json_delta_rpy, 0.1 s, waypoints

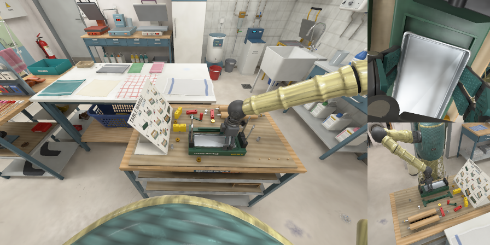R 620 -141 75, 0 1 -100, -99 -15 0, 89. Base. Camera 130 14 684, 69 12 -71, 17 -98 0

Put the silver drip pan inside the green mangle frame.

{"arm": {"position": {"x": -0.3, "y": -0.9, "z": -1.2}, "rotation": {"roll": -0.3, "pitch": 0.0, "yaw": -0.6}, "grip": 0.74}}
